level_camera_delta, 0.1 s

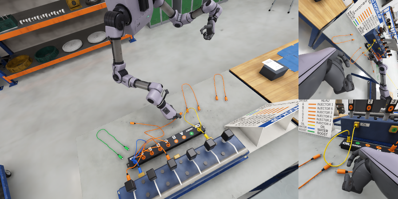R 75 860 520, 43 85 30, 46 8 -89, 12, tips 16 27 109, 23 66 110, 5 43 74, -11 40 67, -27 37 59. L 319 621 1033, -86 18 -47, -45 -70 55, 12, tips 15 -28 109, 23 -65 110, 5 -44 74, -11 -40 66, -27 -38 59. Base. Camera 893, -11 79 60, 99 13 0

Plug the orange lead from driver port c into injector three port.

R519519500500500500501t500499500i500500500m500500499r500500500l500500499 L500500500500500500501i500501500m500499499r500500500l500500500 B500500500
